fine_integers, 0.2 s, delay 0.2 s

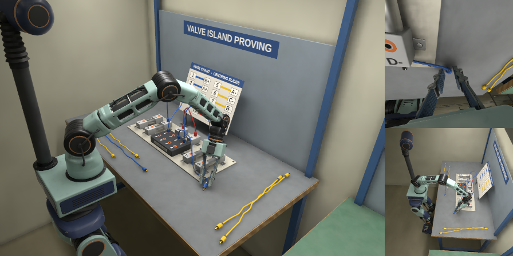R 486 -192 33, -44 -21 -87, 45 -90 0, 27. Base. Camera -257 -981 899, 56 67 -48, 77 -63 2
48622,-19165,3308,28608,6733,-7404,2699,0,0,0

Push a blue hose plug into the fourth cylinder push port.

48546,-19178,2896,28606,6739,-7370,2699,-4,1,-1
